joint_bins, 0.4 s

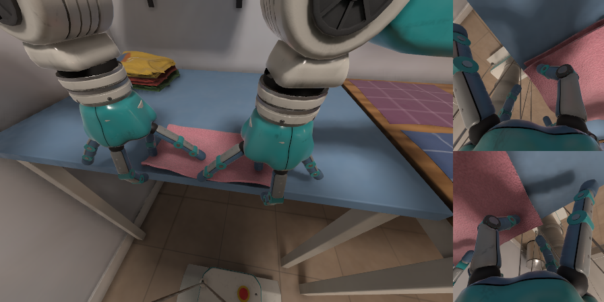R joints 64 22 -76 112 64 -93 -91, 302 -25 823, 1 0 -100, -98 -19 -1, 41, tips 0 -27 123, 90 0 114, 0 27 123, -96 0 108. L joints 74 53 -93 130 69 -72 -72, 306 177 823, 0 -1 -100, 98 20 0, 40, tips 0 26 123, 96 0 108, 0 -27 123, -96 0 108. Torso joints 438. Base. Head 9 46. Camera 156 12 1031, 69 10 -72, 15 -99 0

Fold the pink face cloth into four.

130 129 130 130 131 126 129 82 128 128 128 129 128 127 128 128 128 128 128 128 132 131 132 131 135 125 130 101 128 131 128 128 128 128 128 124 128 128 128 128 128 128 128 128 128 128
